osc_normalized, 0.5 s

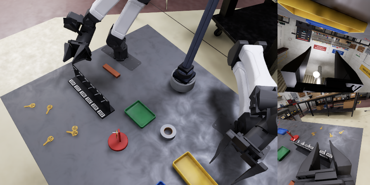R 293 -337 121, 86 42 -29, 43 -90 -3, 34. L 269 316 108, 95 -16 -25, 15 99 -7, 75. Camera 615 300 789, -46 -40 -79, -67 74 1

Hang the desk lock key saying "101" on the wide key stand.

[0.101, 0.241, 0.125, -0.403, 0.010, 0.255, 0.09, 0.000, 0.000, 0.000, 0.000, 0.000, 0.000, -1.00]
